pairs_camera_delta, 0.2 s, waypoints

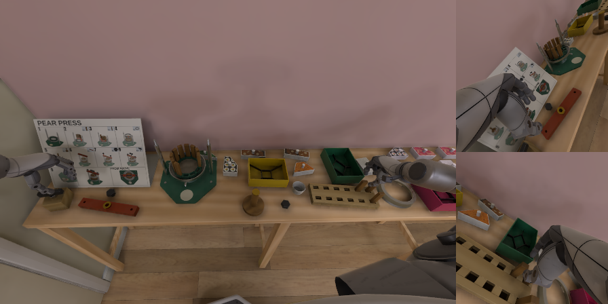R 541 100 770, 0 61 79, 8 -79 61, 18, tips 15 27 134, 16 75 135, 7 47 80, -11 44 71. L -531 99 637, 0 67 74, -48 65 -58, 48, tips 13 -18 134, 24 -83 136, 6 -83 135, -11 -84 131. Base. Head -15 48. Camera 1598, 0 -67 -75

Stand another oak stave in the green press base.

R: position x=+0 y=+0 z=+0 grip=-1 thumb thumb_x=+0 thumb_y=+0 thumb_z=+0 index index_x=+0 index_y=+0 index_z=+0 middle middle_x=+0 middle_y=+0 middle_z=+0 ring ring_x=+0 ring_y=+0 ring_z=+0 | L: position x=+0 y=+0 z=+0 grip=+1 thumb thumb_x=+0 thumb_y=+0 thumb_z=+0 middle middle_x=+0 middle_y=+0 middle_z=+0 ring ring_x=+0 ring_y=-1 ring_z=+0 | base forward=+0 left=+0 turn_left=+0.0 | head pan=+0.2 tilt=+0.0
